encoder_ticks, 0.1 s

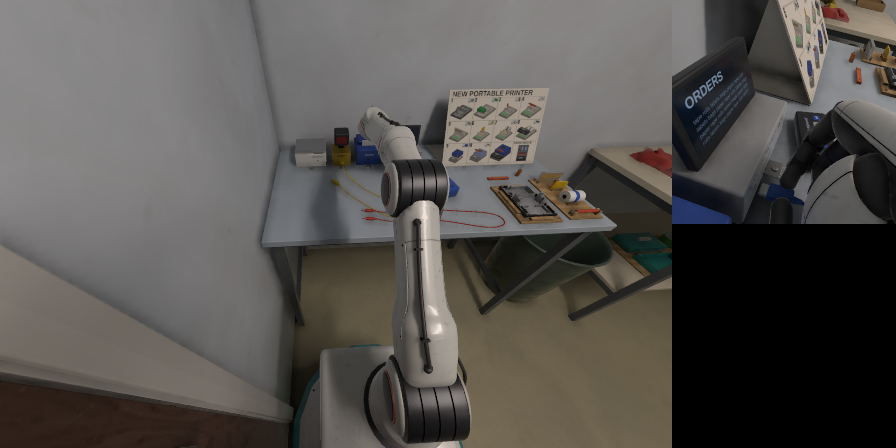R joints 1 44 60 -64 72 96, 866 -145 25, 41 -2 -91, -2 -100 1, 2, tips 25 49 154, 26 82 156, 9 64 89, -14 61 79, -31 59 72. Torso joints 346. Base. Camera 22 152 562, 68 -4 -73, -5 -100 0
2055,2547,2729,1317,2862,3137,2,25,49,154,26,82,156,9,64,89,-14,61,79,-31,59,72,346,0,0,2048

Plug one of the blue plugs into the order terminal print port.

2057,2549,2726,1322,2858,3134,0,26,58,150,27,73,152,9,64,89,-15,61,79,-31,59,72,346,0,0,2048
